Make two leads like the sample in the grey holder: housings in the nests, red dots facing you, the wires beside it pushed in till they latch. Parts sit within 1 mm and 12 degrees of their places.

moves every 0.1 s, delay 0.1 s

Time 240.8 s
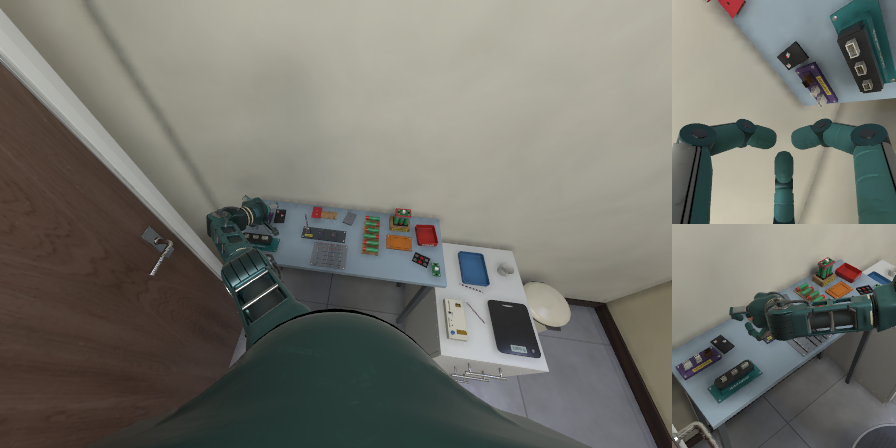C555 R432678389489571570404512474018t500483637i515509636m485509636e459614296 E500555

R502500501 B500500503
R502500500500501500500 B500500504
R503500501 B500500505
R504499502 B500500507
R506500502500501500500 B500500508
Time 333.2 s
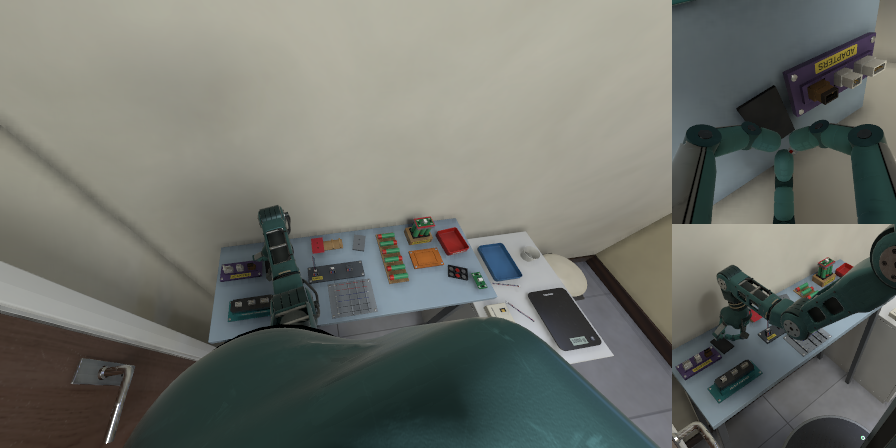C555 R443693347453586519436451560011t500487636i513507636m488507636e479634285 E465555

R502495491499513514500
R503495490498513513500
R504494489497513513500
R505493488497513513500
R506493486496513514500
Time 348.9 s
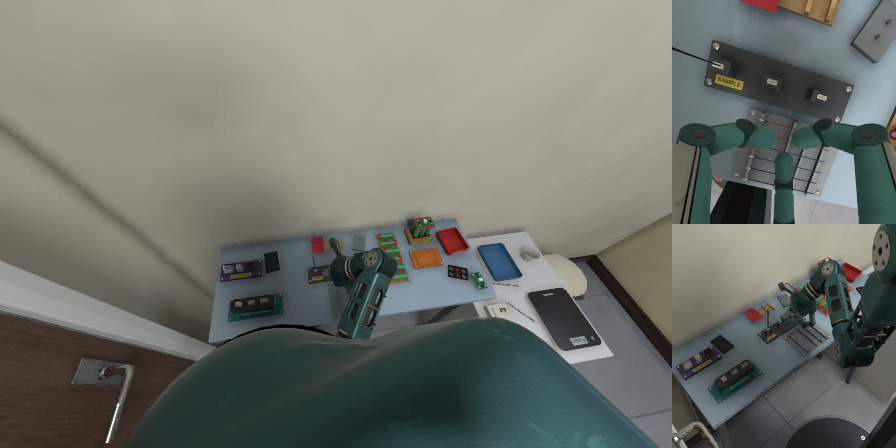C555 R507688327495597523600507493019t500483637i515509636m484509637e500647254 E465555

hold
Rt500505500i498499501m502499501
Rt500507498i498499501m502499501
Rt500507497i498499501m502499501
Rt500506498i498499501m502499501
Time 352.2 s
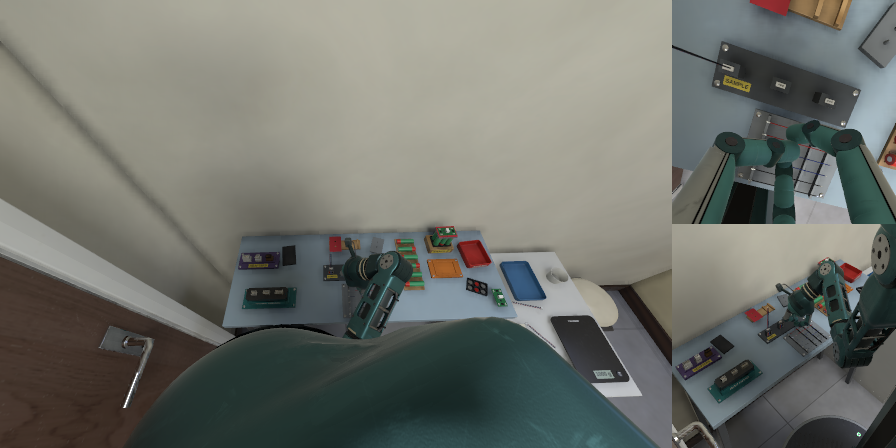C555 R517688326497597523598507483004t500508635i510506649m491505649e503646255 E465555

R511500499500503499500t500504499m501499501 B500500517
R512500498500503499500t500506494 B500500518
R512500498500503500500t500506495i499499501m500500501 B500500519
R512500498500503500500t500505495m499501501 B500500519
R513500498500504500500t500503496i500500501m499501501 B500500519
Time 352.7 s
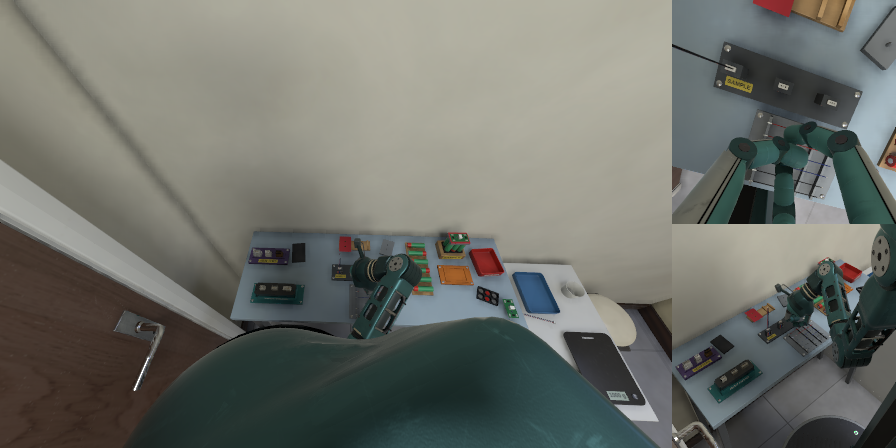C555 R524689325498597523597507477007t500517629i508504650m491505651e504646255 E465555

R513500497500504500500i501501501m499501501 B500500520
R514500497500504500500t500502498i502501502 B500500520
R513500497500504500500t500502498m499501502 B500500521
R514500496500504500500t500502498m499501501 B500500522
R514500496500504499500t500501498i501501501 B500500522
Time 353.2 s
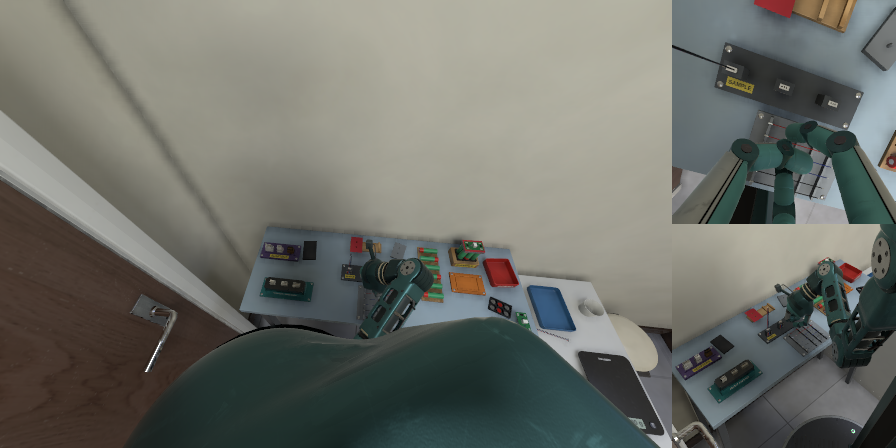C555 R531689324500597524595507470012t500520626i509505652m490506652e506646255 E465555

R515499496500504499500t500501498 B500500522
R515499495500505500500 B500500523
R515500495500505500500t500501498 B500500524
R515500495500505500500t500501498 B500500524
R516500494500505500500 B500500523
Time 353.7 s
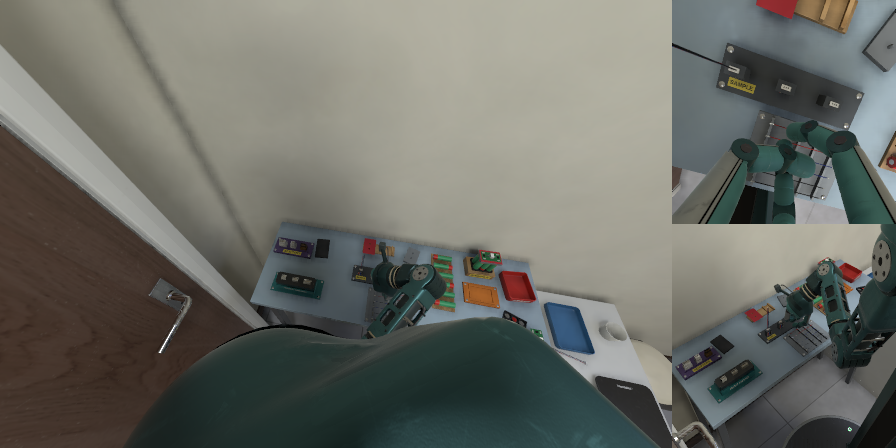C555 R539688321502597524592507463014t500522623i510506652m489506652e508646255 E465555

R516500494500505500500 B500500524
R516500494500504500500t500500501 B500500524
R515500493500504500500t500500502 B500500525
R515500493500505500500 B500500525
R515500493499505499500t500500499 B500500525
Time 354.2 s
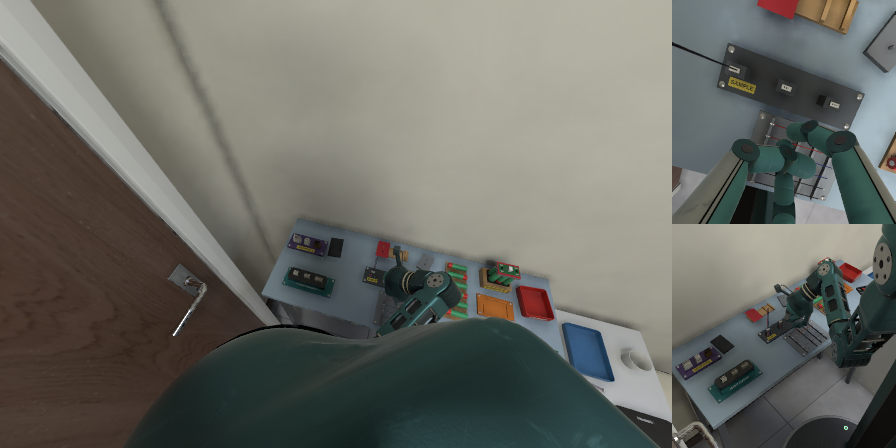C555 R548689317504597524588508454014t500522623i510506652m489506652e511645254 E465555

R516500492499505499500t500500499 B500500525
R516500492500505500500t500500499 B500500525
R516500491500505500500 B500500525
R516500491500505500500t500500501 B500500525
R516500491500505500500t500500502 B500500526
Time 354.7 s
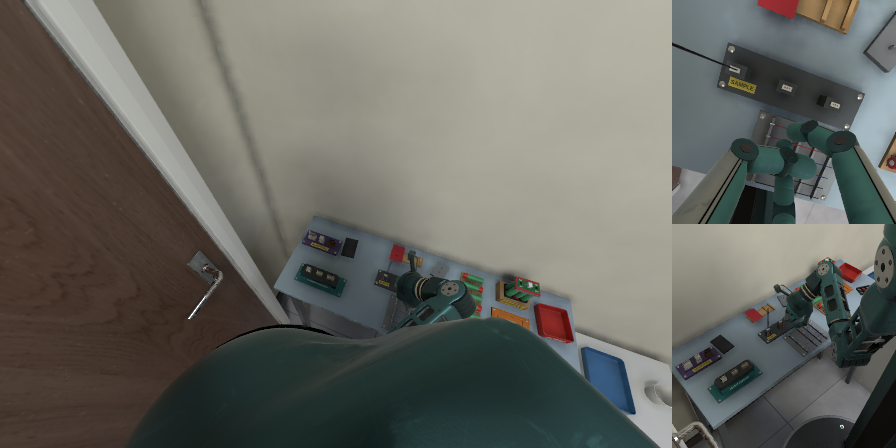C555 R557689313506597523584507446014t500522622i510506652m489506652e514644254 E465555

R515500491500505500500 B500500526
R515500490500505499500t500500499 B500500526
R515500490500506499500t500500499 B500500525
R515500490500506500500t500500499 B500500525
R515499489500505500500 B500500525
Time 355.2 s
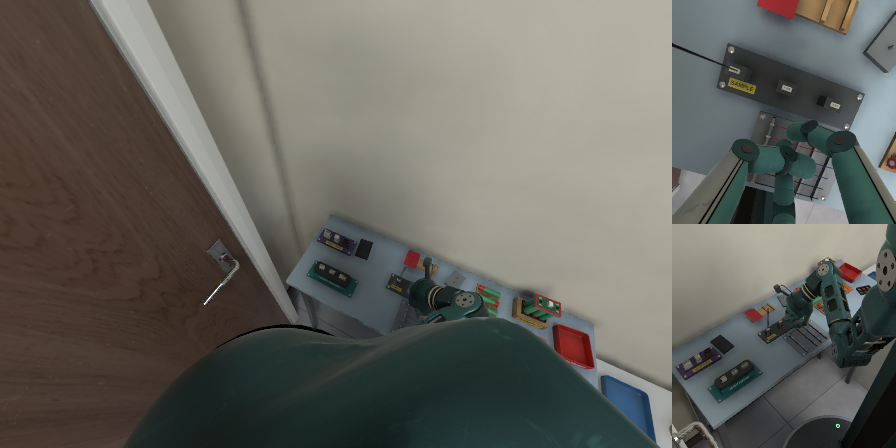C555 R566689308509597522578507437014t500522623i510506652m489506652e517644253 E465555

R514499489500505500500t500500501 B500500525
R514500489499505500500t500499502 B500500525
R514500488499505500500 B500500524
R513500488500505500500t500500499 B500500524
R513500488500505500500 B500500524
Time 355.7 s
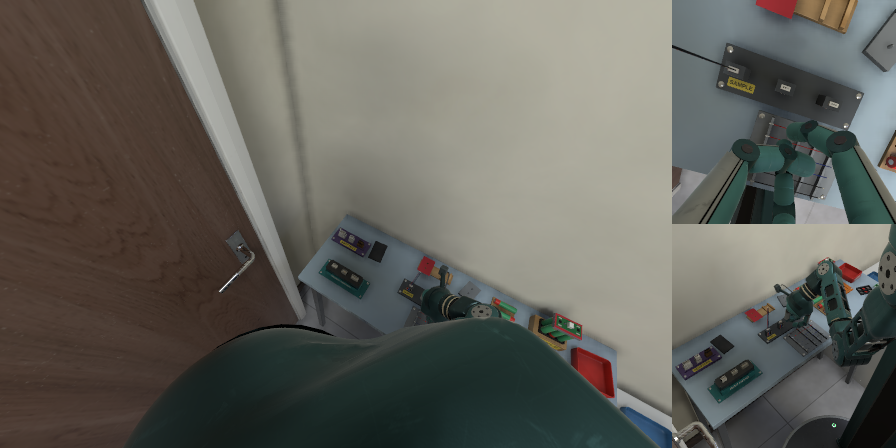C555 R573688301511597521571507430014t500522624i510506652m489506652e520643251 E465555

R512500488500505500500 B500500524
R512500489500505499500 B500500523
R512500489500505499500t500500501 B500500523
R512500488500504500500t500500502 B500500523
R511500488500504500500 B500500522
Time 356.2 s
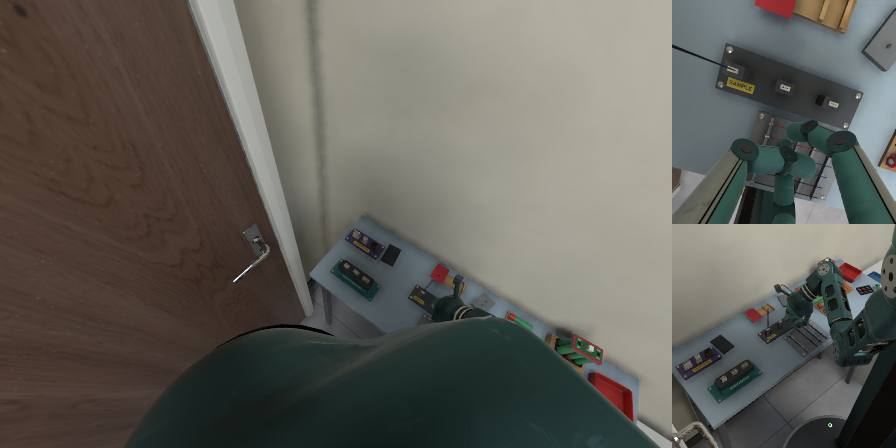C555 R580689295513597520565507424014t500522624i510506652m489506652e522643249 E465555

R511500488500505500500t500500499 B500500522
R511500487500505500500t500500499 B500500521
R510500488500504500500 B500500521
R509500488499504500500 B500500520
R509500488499505500500 B500500520
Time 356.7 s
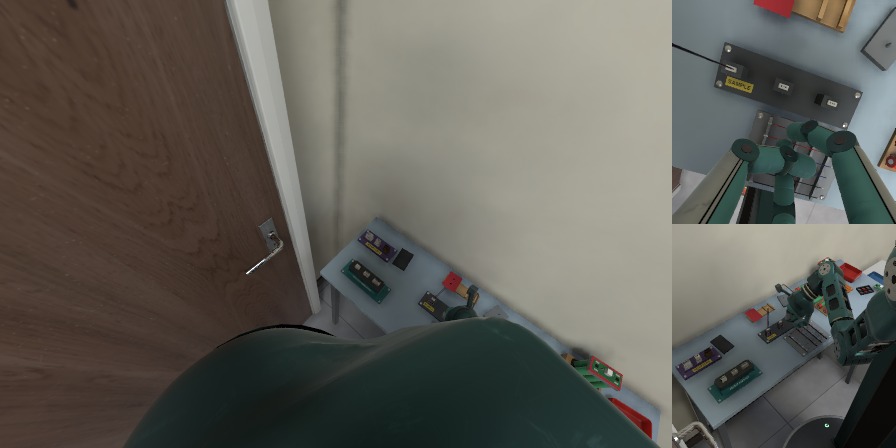C555 R586689288514597519558507419014t500522623i510506652m489506652e524642248 E465555

R509500489500505500500t500500501 B500500519
R508500489500504500500 B500500519
R508500488500503500500t500500499 B500500518
R507500489500503500500t500500499 B500500517
R507499489500504500500t500500499 B500500517
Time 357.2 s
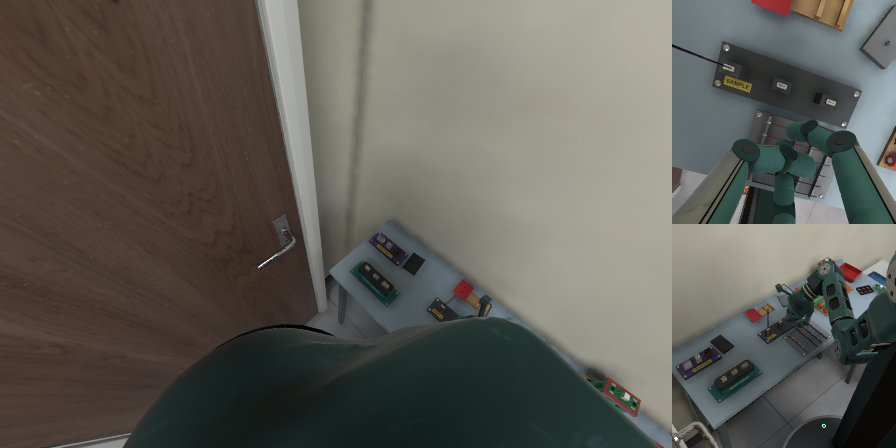C555 R591689282515597518552507415014t500522623i510506652m489506652e526642246 E465555

R507500490500504500500 B500500516
R506500490500503500500t500500501 B500500515
R506500490500503500500 B500500515
R506500491500503500500 B500500514
R506500491499503499500t500500499 B500500513
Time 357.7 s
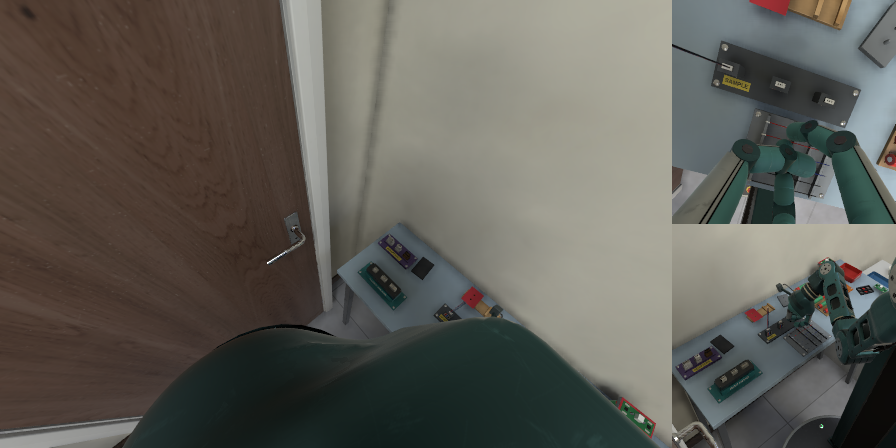C555 R594689277516597517547508412014t500522624i510506652m489506652e528641244 E465555

R505499491499503499500 B500500512
R504499492500503500500 B500500512
R504500492500503500500 B500500511
R504500493500502500500t500500501 B500500510
R504500493500502500500 B500500509
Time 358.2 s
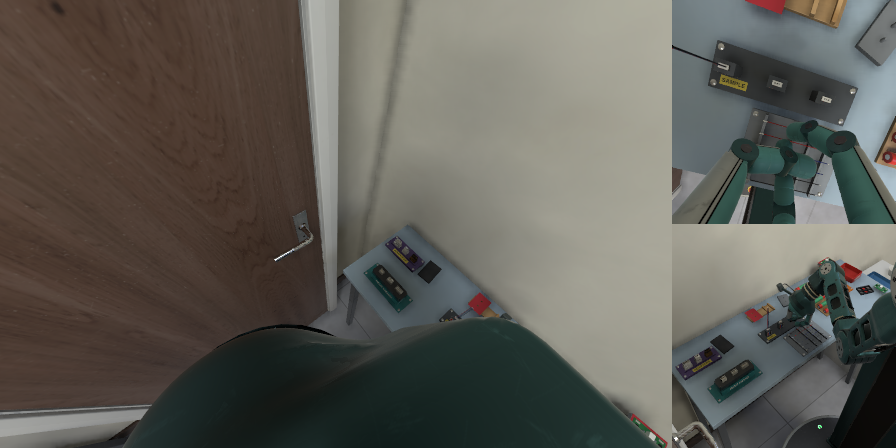C555 R597688272518597516542507410014t500522623i510506652m489506652e528641243 E465555

R503500494500502500500t500500501 B500500509
R503500494500502500500t500500499 B500500508
R502500494500502500500 B500500507
R502500495500502500500 B500500506
R502500496 B500500505
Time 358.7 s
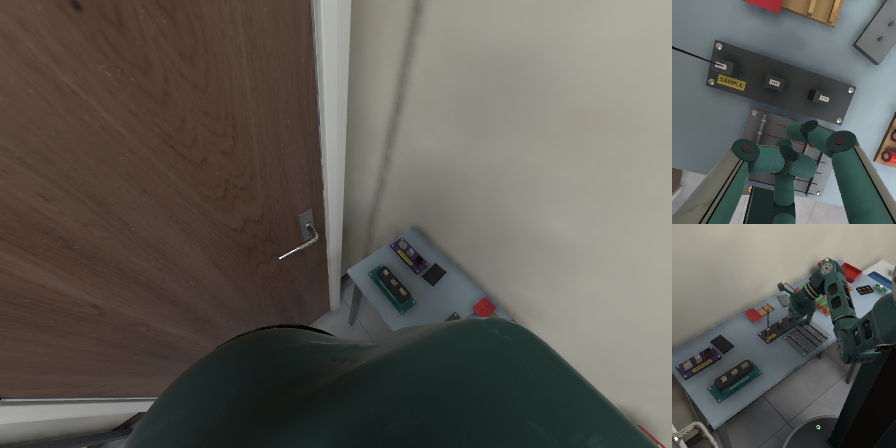C555 R598688269518597515539507408014t500522623i510506652m489506652e529641242 E465555

R502500496500501500500t500500501 B500500504
R502500496500501500500t500500502 B500500503
R501500497500501500500 B500500503
R501500498500501500500t500500499
Rt500499499
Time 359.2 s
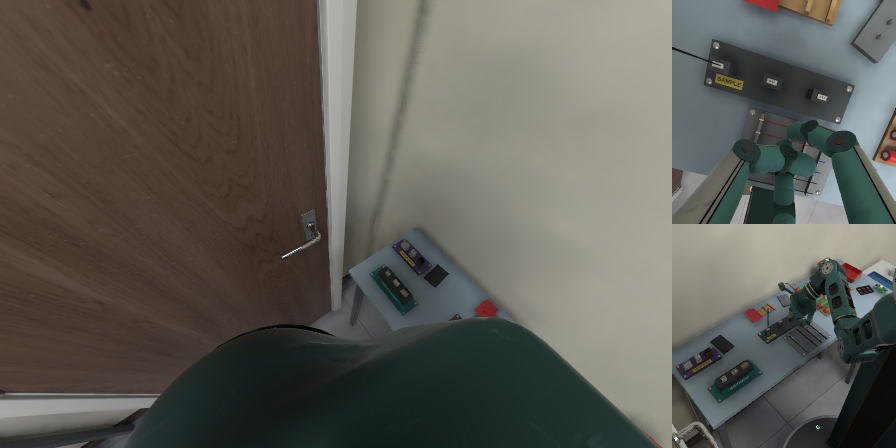C555 R599689267518597515537507407014t500522624i510506652m489506652e529640241 E465555

R499500502t500500499
R498500504500499500500 B499500499
R497500504 B497500497
R497500504t500500501 B496500495
R497500504 B495500493
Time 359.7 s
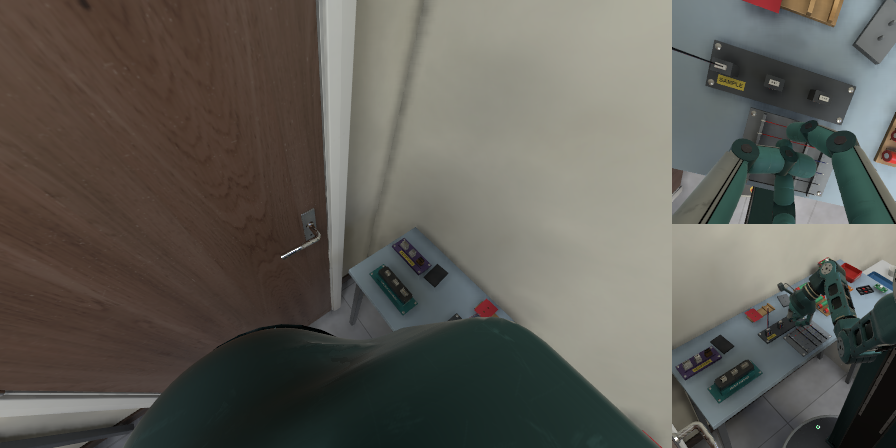C555 R598689269518597515538507408014t500522624i510506652m489506652e529641241 E465555

R496500506500499500500t500500499 B495500492
R494500509t500500499 B493500492
R493500512500498500500t500500499 B492500491
R492499513500498500500 B491500489
R492500513500498500500t500500501 B491500488
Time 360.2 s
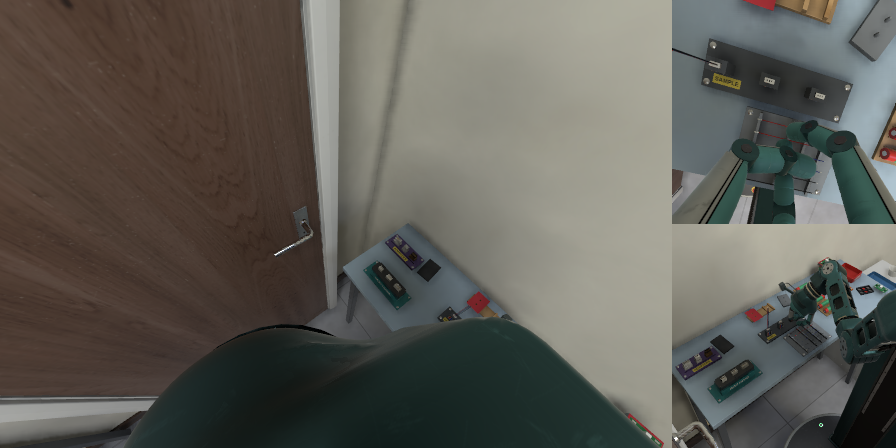C555 R595689273518597515540507408014t500522623i510506652m489506652e527641243 E465555

R491500514500498500500 B490500487
R489500517500498500500 B489500486
R488500518501498500500t500500499 B487500485
R488500519501497500500 B487500484
R486500519500497500500 B486500483
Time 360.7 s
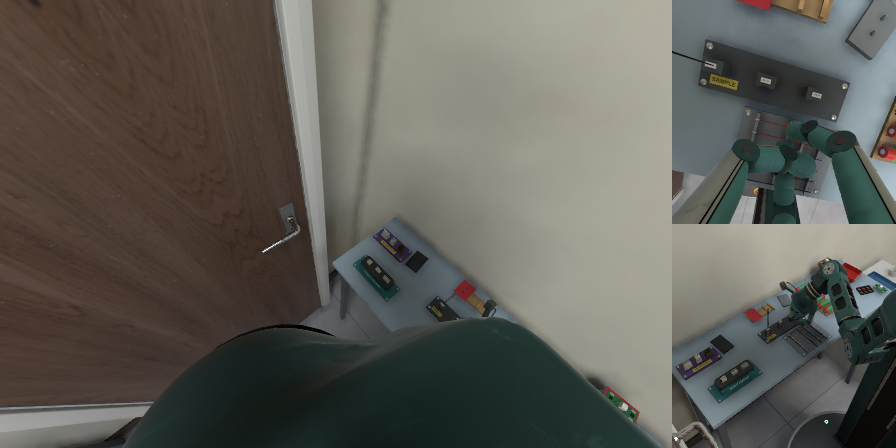C555 R589689283517597516544507410014t500522623i510506652m489506652e522643246 E465555

R485500521500497500500 B486500482
R485500522500496500500t500500501 B485500482
R484500522500496500500t500500502 B484500481
R482500522500496500500 B484500480
R482500523501496501500t500500499 B484500479
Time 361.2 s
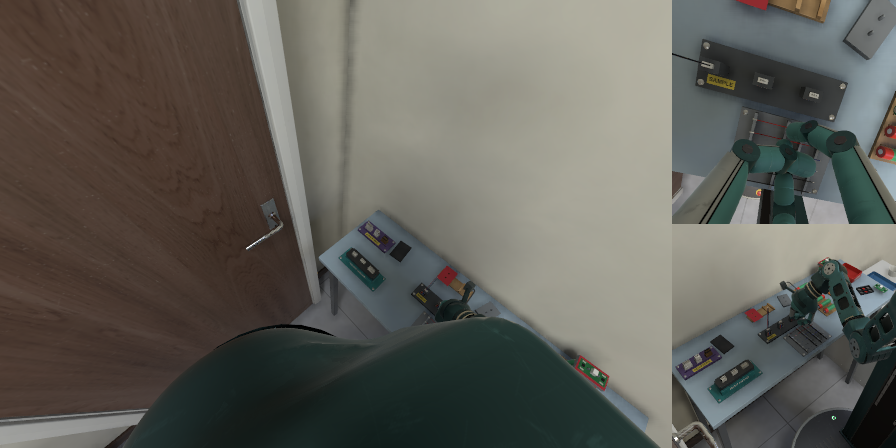C555 R580689295517597517550506414014t500522625i510506652m489506652e518644248 E465555

R482499523501496500500t500499499 B483500479
R480500524500496500500t500500499 B483500479
R479500524500496500500 B483500479
R479500524500496500500 B483500479
R478500523501496500500t500500501 B483500479
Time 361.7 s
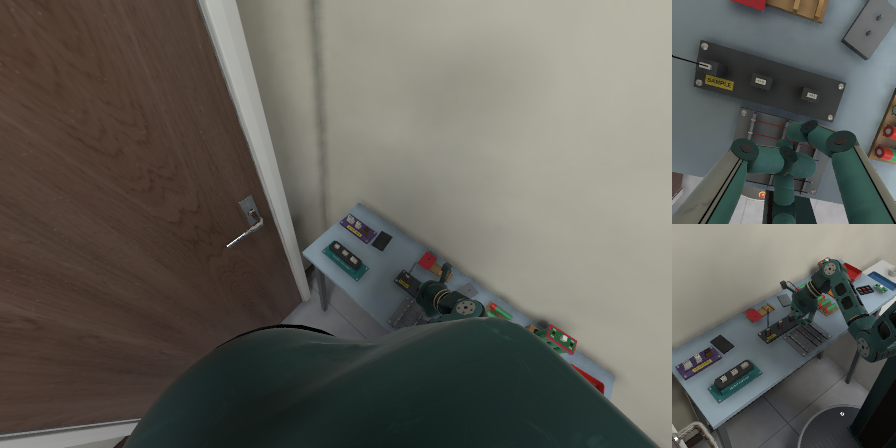C555 R569689308515597518556506417014t500522623i510506652m489506652e514645251 E465555

R478500522501496500500 B483500479
R478500522500496501500t500500499 B483501479
R478500522500495501500t500500499 B483501479
R478499522500496500500t500500499 B483500480
R477500521500496500500 B484500482
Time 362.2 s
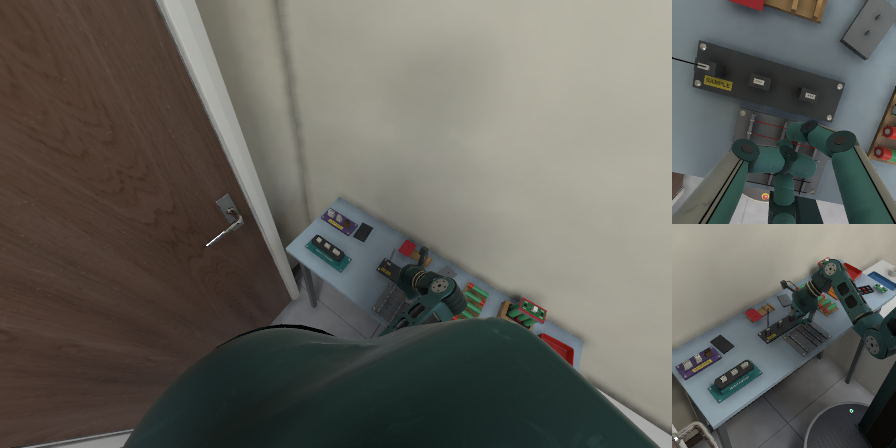C555 R557689320513597519562506422014t500522623i510506652m489506652e510645254 E465555

R476500520501496500500t500500501 B485500481
R477500519501496500500 B485500481
R479500517500496500500 B485500482
R480500516500496500500t500500499 B486500483
R480499516500496501500 B487500484
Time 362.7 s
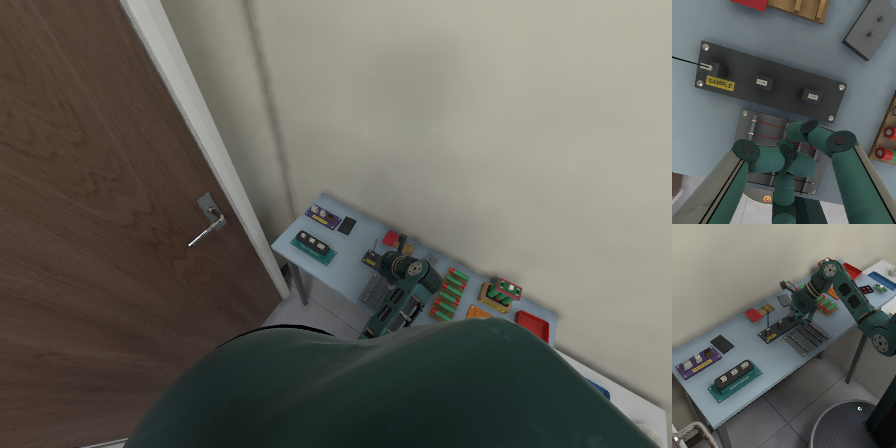C555 R545689330512597520568506427014t500522624i510506652m489506652e508645256 E465555

R480499515501496501500t500500499 B487500485
R481500514501497500500 B488500485
R482501512500497500500t500500501 B489500486
R483500511500497500500 B490500488
R484500510500497500500 B491500489
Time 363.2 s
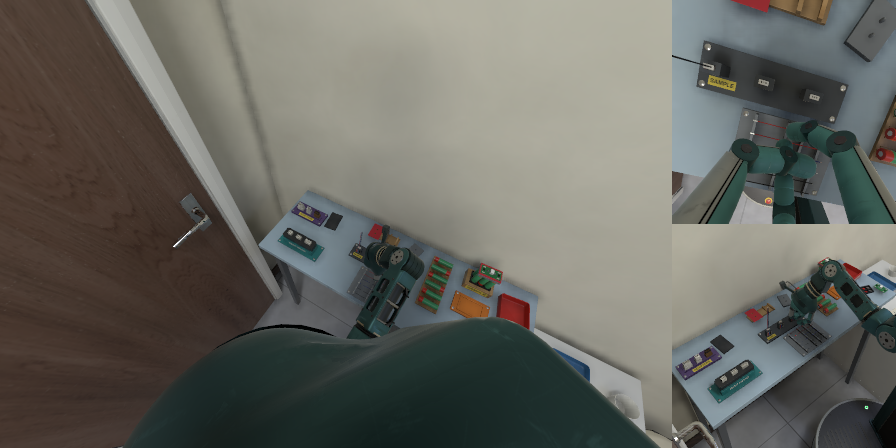C555 R535689338511597521572507431014t500522624i510506652m489506652e506645259 E465555

R485500509500497500500t500500499 B492500490
R486500508 B493500492
R488500507500498500500 B494500493
R490500506 B495500494
R492500504500498500500t500500501 B496500495
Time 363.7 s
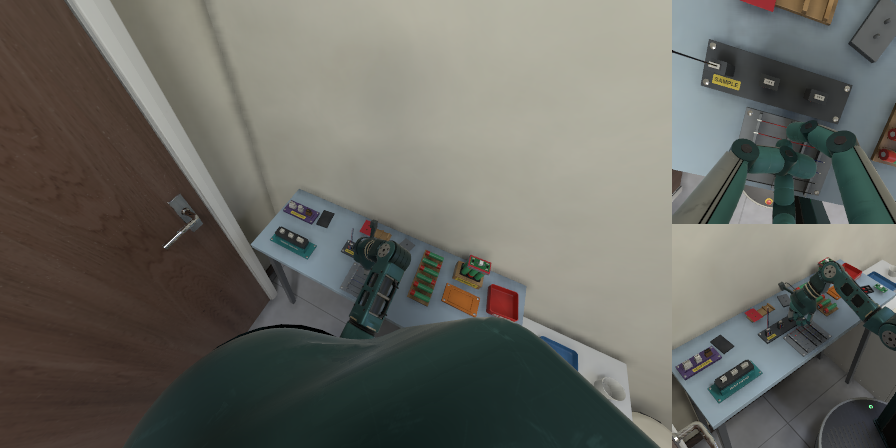C555 R528689342510597521575506434014t500522623i510506652m489506652e505645261 E465555

R493500503t500500502 B497500497
R495499502
R496499502501499500500t500500499
R497500501t500499499
Rt500500499
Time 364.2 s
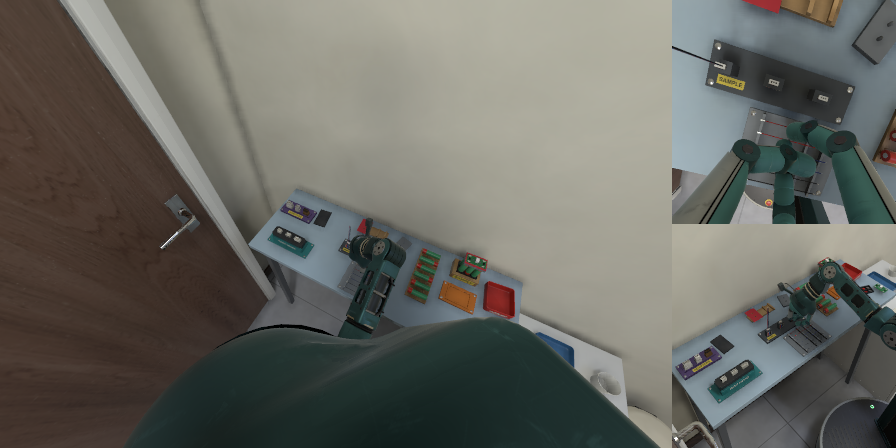C555 R525688343510597522576507436014t500522623i510506652m489506652e504645261 E465555

R499500500
hold
Rt500500501
hold
Rt500500499
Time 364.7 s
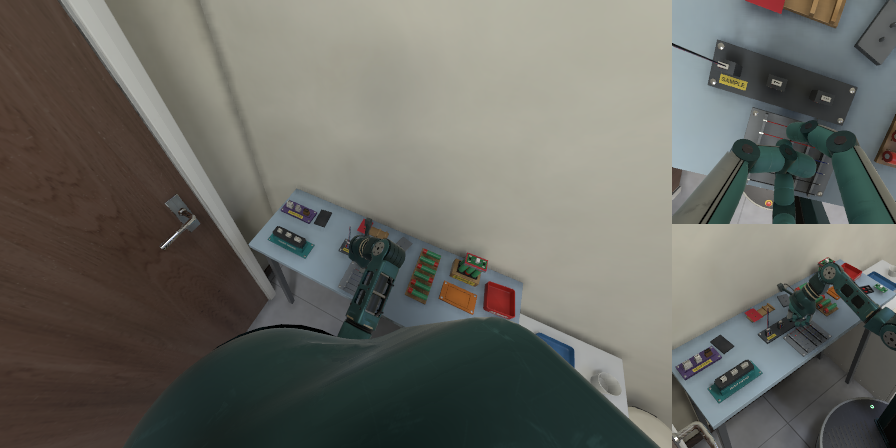C555 R525688343510597522576507436014t500522623i510506652m489506652e504645260 E465555

Rt500500499
Rt500500499
hold
R501502500498498502500t500500501
R501505501496495504500
R502507501494493505500t500500501
R503508500493492506500t500500498
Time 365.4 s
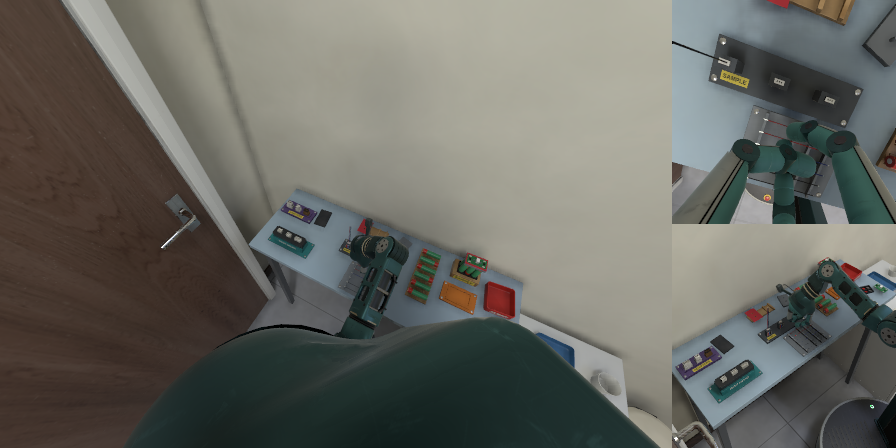C555 R525690343504598517580507441014t500522624i510506652m489506652e507644265 E465555

R503507500493491506500t500500498
R502507500494492506500
R501507500495493505500t500500501
R501506500496494504500t500500502
R501508500497496503500
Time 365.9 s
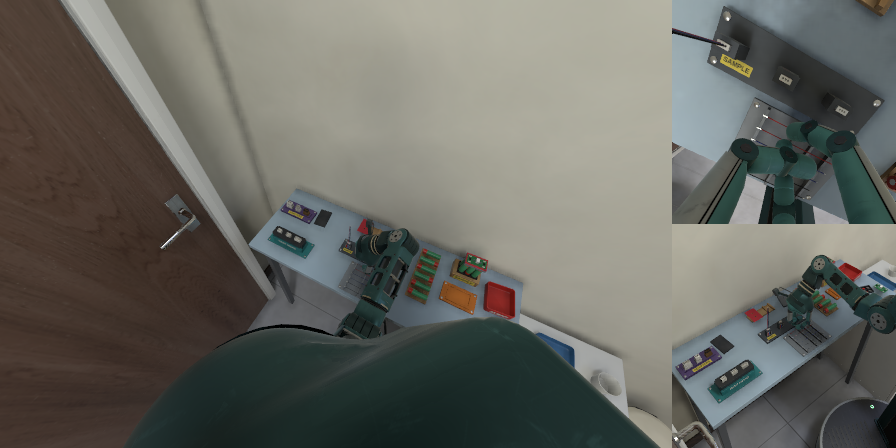C555 R526694343493599507587510451014t500522623i510506652m489506652e512640272 E465555

R500510499
R500506500t500500498
Rt500500498
hold
Rt500500501
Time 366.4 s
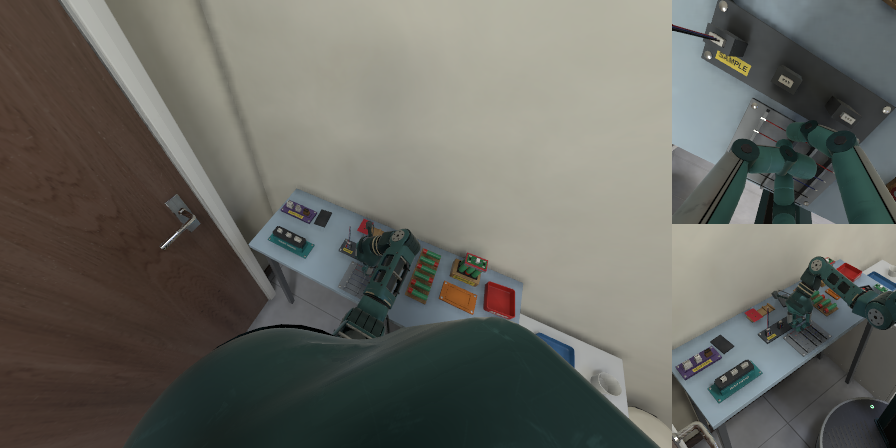C555 R526697342491599505587511453014t500522622i510506652m489506652e514639274 E465555

Rt500500502
R500502500
R500504500
R500505500t500500498
R500505500t500500499
R500505500t500500499
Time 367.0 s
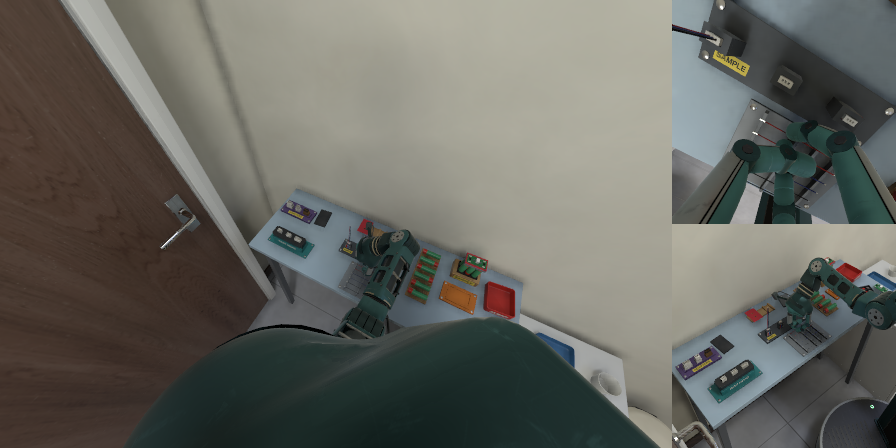C555 R526698342491599505587511453014t500522623i510506652m489506652e514639274 E465555

R500505500
R500505500t500500501
R500504500t500499502
R500502500
Rt500500498
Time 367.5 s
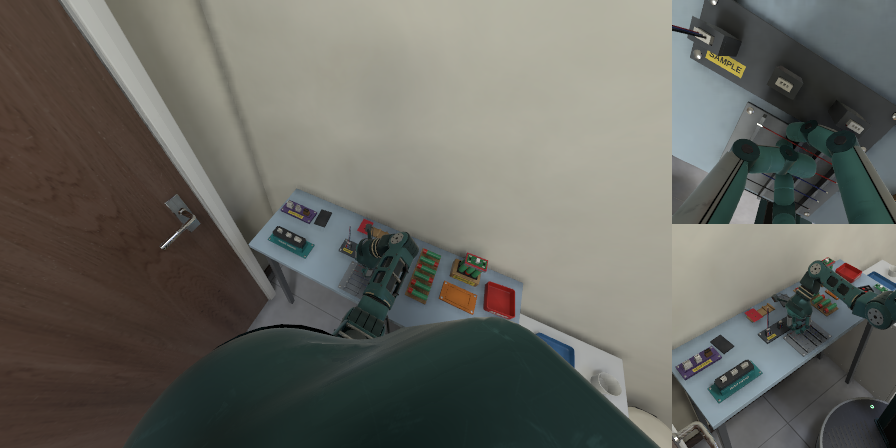C555 R526701343491599505587511453014t500522624i510506652m490506652e514638275 E465555

Rt500500498m500500501
Ri501501501
Ri502501501
Rt500500502i501501501
Rm499501501
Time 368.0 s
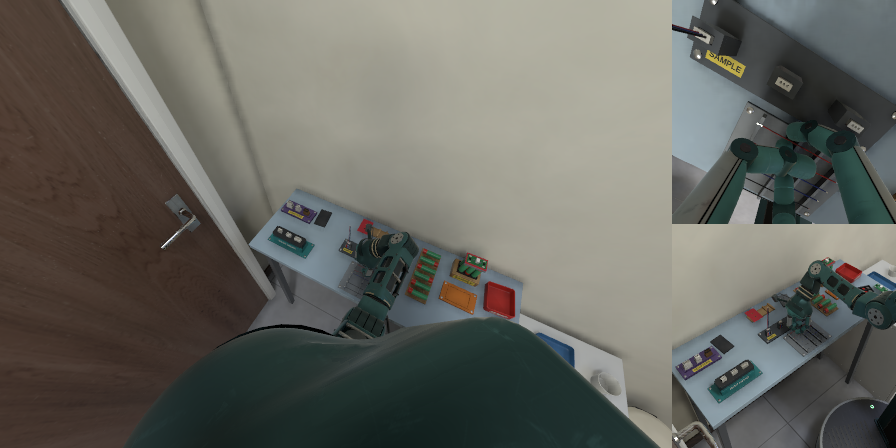C555 R526701343491599505587510453014t500522623i510506652m490506653e514638275 E465555

Rm498501501
R500502500t500500498
R500503500t500500498m497502500
hold
Ri502501501
Rt500500502i501501501m501500501
Rm503499500
Ri503502501m503498500
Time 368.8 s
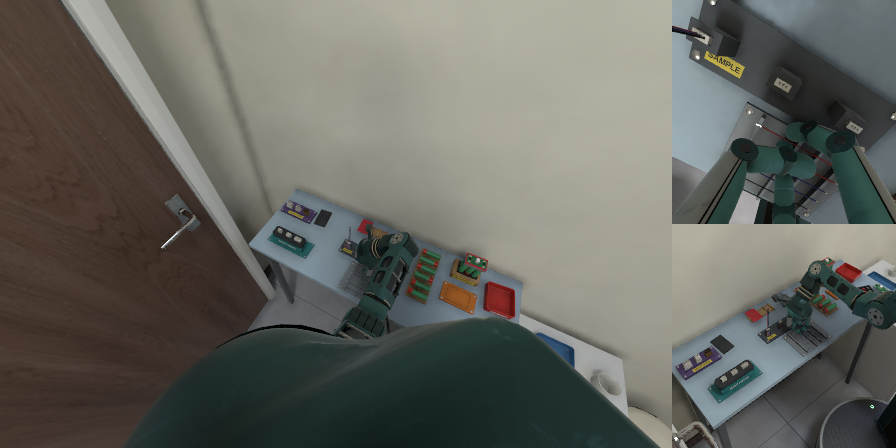C555 R526701343491599505587510453013t500522624i510506652m490506652e514638275 E465555

Rt500500498
Rt500500498i504502501
Ri504503502m498501501
hold
hold
Rt500500501i493496496m507496496
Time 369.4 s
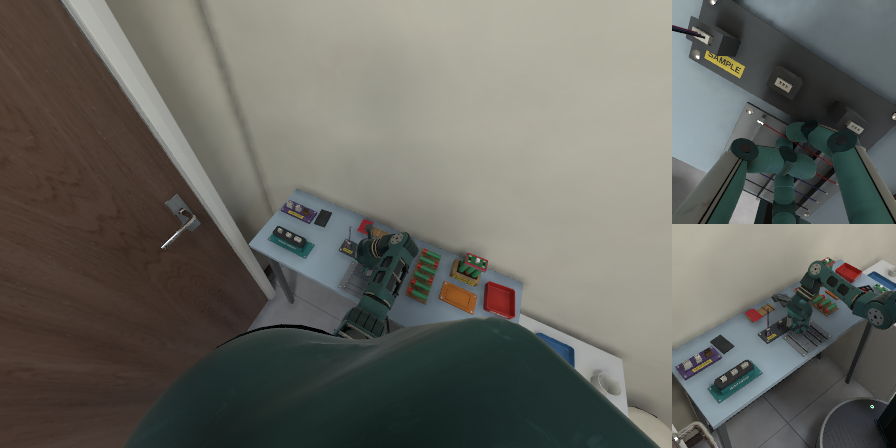C555 R526701343491599505587510453012t500522622i510506652m492505652e514638275 E465555

Rt500500498
Rt500500498
Ri496498498
Rt500500499m504498498
hold
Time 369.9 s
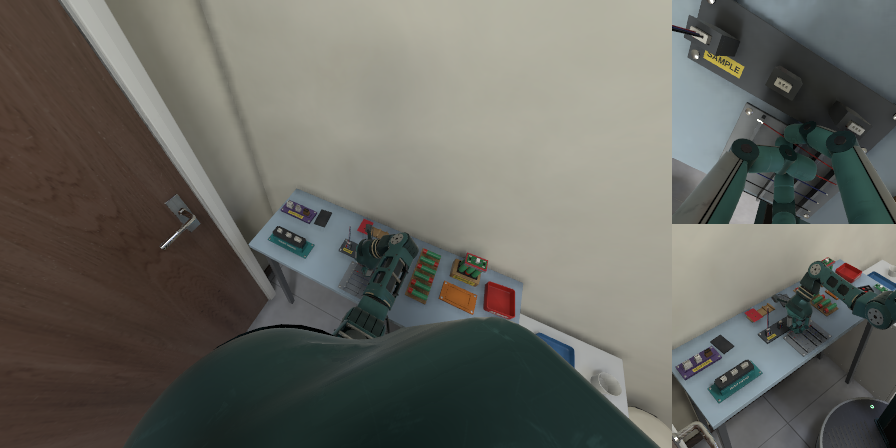C555 R526701342491599505587510453009t500522620i508505650m494503650e514638274 E465555

hold
Rt500500499
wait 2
R500492500500500499500i498499499m503498499
R500485500501498498500
R502485499503495494500t500500499m503498498
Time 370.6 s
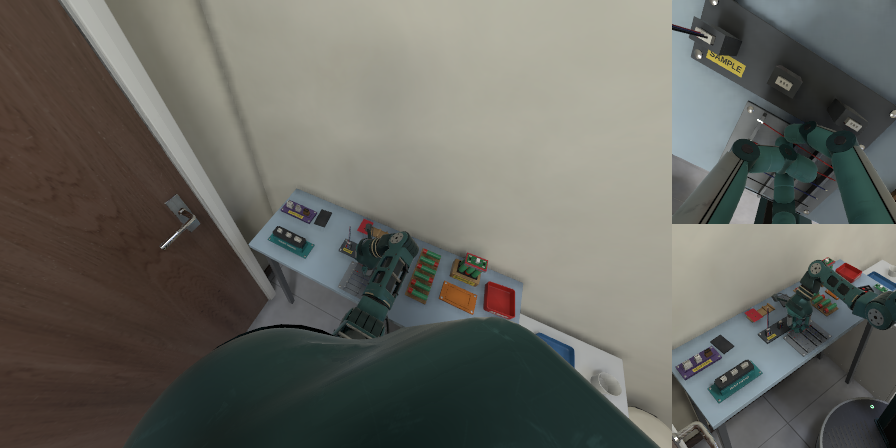C555 R526698342492600506588509454009t500522619i509505651m494503651e513639274 E465555

R503488498504492490500i497498498
R504490498505490487500
R505491498506490486500
R504492499506489486500
R504493499506489486500
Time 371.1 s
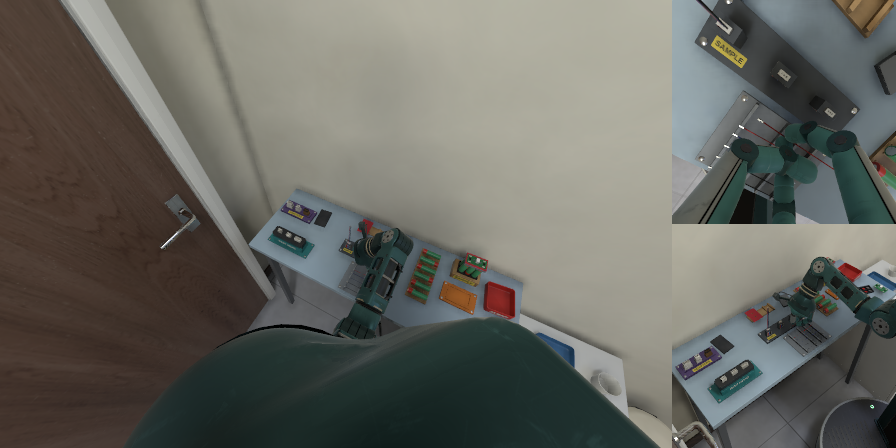C555 R529693342513598516595492470009t500522618i509505650m494503650e508642269 E465555

R504495499505489485500
R503496499505489485500
R502496499505490485500
R502497500505490485500
R502497500505489485500
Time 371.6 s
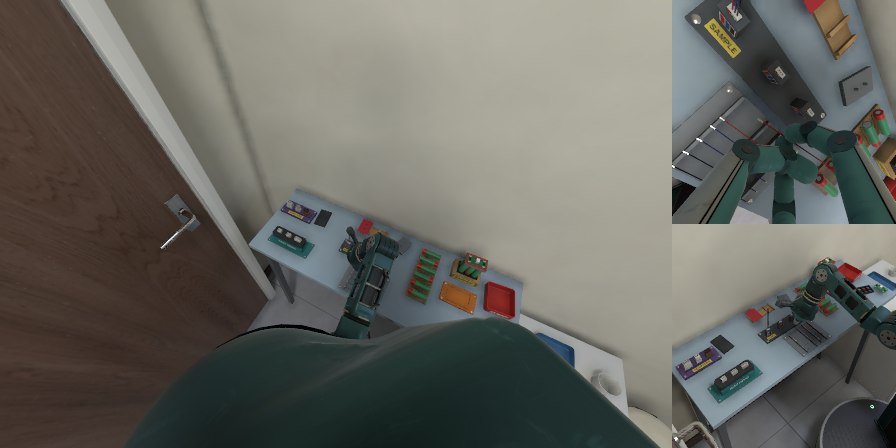C555 R531690342533590529594470486009t500522618i509505650m494503650e504644263 E465555

R502498500505489486500
R502498500505489486500
R502498500505489485500
R503497500505489485500
R503497501505489485500
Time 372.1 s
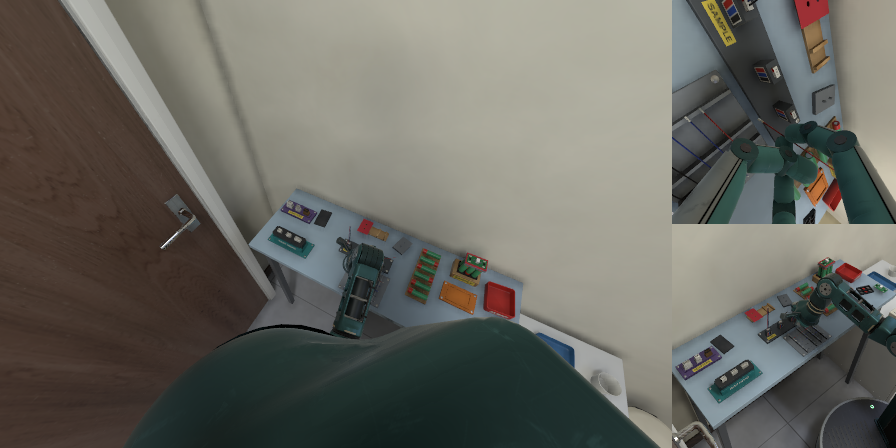C555 R533688342549573547582443502009t500522618i509505650m494503650e498647254 E465555

R503497501505490485500
R502497500505490485500
R502497500504489485500
R503497500504489485500
R503497500505489485500
